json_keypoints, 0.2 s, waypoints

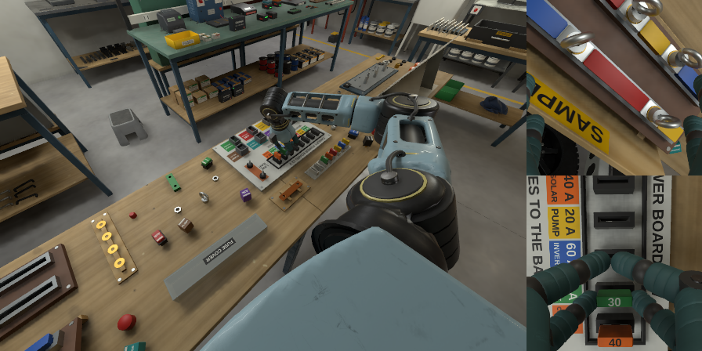R 437 -505 940, 0 -36 -93, -100 2 -1, 0, tips 19 -10 127, 19 6 126, -19 20 131, -19 -20 131. L 335 400 1083, 0 0 -100, 68 -73 0, 112, tips 19 66 131, 19 -66 131, -19 -66 131, -19 66 131. Base. Head -45 51. Camera 104 -51 1447, 45 -45 -77, -70 -71 0
{"right": {"points": [437.1, -461.7, 1051.9, 447.0, -505.3, 940.1, 427.0, -505.0, 940.0], "thumb": [18.6, -10.3, 127.2], "index": [18.6, 5.8, 125.5], "middle": [-18.6, 19.8, 131.2], "ring": [-18.6, -19.7, 130.9]}, "left": {"points": [334.9, 399.9, 1202.7, 379.6, 351.5, 1082.7, 289.7, 447.7, 1082.6], "thumb": [18.6, 66.1, 131.1], "index": [18.6, -66.1, 131.0], "middle": [-18.6, -66.1, 131.0], "ring": [-18.6, 66.1, 131.0]}, "base": [0.0, 0.0, 0.000], "head": [-0.780, 0.887]}

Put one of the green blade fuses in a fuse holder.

{"right": {"points": [437.6, -463.0, 1044.4, 449.2, -506.8, 932.6, 424.8, -506.4, 932.6], "thumb": [18.6, -9.3, 127.2], "index": [18.6, 4.8, 125.5], "middle": [-18.6, 0.8, 124.2], "ring": [-18.6, -1.7, 124.9]}, "left": {"points": [336.9, 397.7, 1203.0, 381.5, 349.5, 1082.9, 291.6, 445.8, 1083.1], "ring": [-18.6, 66.2, 131.0]}, "base": [0.0, -0.1, 0.000]}
